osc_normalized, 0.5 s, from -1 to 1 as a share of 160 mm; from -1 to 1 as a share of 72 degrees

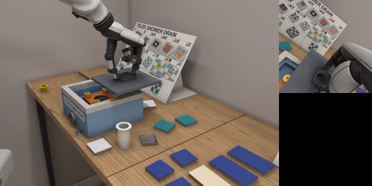R 390 -447 177, 1 -3 -100, 55 -84 3, 33, tips 21 29 177, 21 102 178, 9 64 89, -14 61 79, -31 59 72. Base. Camera -486 -464 492, 91 -4 -41, -3 -100 1

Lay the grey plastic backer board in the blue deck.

[0.031, 0.523, -0.128, 0.000, 0.000, 0.000, 0.74, 0.000, 0.000, 0.000, 0.000, 0.000, 0.000, 0.000, 0.000, 0.000, 0.000, 0.000, 0.000, 0.000, 0.000, 0.000, 0.000, 0.000, 0.000]
